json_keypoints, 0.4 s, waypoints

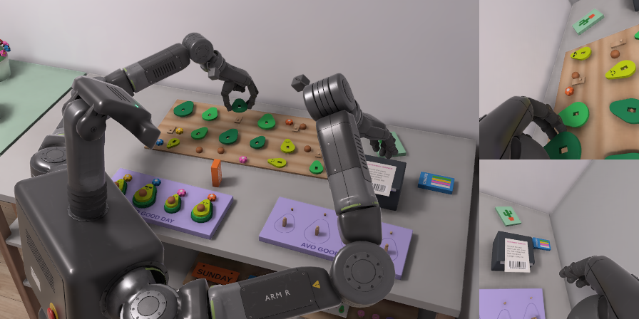R 570 -127 277, 0 0 -100, 100 0 0, 96, tips 15 -12 123, 21 106 124, 4 106 125, -13 107 122, -28 104 102. L 645 421 82, 0 0 -100, -95 32 0, 41, tips 15 -19 124, 24 -75 125, 6 -74 125, -10 -41 56, -22 -42 51. Base. Camera -122 -769 1034, 42 65 -63, 83 -56 -3
{"right": {"points": [570.3, -126.5, 396.8, 512.1, -126.7, 276.9, 628.1, -126.7, 276.7], "thumb": [14.9, -12.0, 123.1], "index": [21.1, 105.6, 124.2], "middle": [3.9, 106.3, 125.3], "ring": [-12.6, 106.7, 121.6], "little": [-28.2, 104.4, 102.2]}, "left": {"points": [645.1, 420.8, 202.2, 615.9, 430.5, 82.3, 673.6, 410.9, 82.1], "thumb": [15.2, -18.7, 124.3], "index": [23.5, -74.7, 125.3], "middle": [6.0, -74.5, 125.0], "ring": [-10.2, -41.4, 56.4], "little": [-21.8, -41.8, 51.0]}, "base": [0.0, 0.0, 0.000]}

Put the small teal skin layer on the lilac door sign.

{"right": {"points": [570.5, -126.4, 396.9, 512.3, -126.6, 277.0, 628.3, -126.6, 276.9]}, "left": {"points": [612.4, 328.2, 214.0, 591.0, 337.7, 94.0, 633.4, 318.8, 93.9], "thumb": [16.0, -33.4, 121.2], "index": [22.9, -67.5, 123.5], "middle": [6.0, -67.3, 123.2], "ring": [-10.2, -43.4, 55.4], "little": [-21.4, -41.9, 50.4]}, "base": [-0.1, 0.0, 0.000]}
